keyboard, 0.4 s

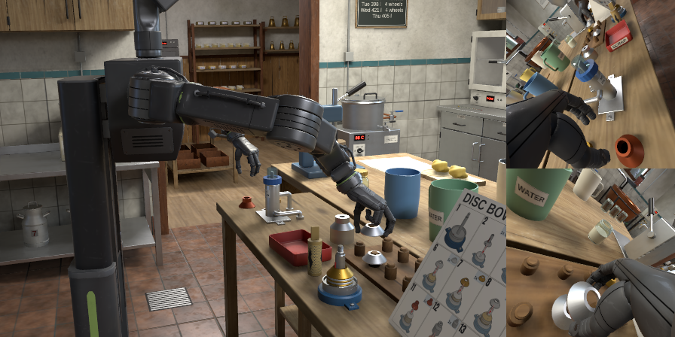R 277 445 1237, 1 100 0, 95 -1 -32, 53, tips 13 6 105, 20 72 105, 5 72 105, -8 34 48, -18 33 44. L -31 424 1778, 0 100 0, -78 0 62, 44, tips 13 -11 105, 20 -68 106, 5 -68 105, -9 -34 56, -18 -33 50. Base. Camera 546, 0 23 97, 100 2 0

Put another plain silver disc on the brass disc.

R> a45 r28 s64 e16 x15 ring 0 1 -1 little 0 1 -1
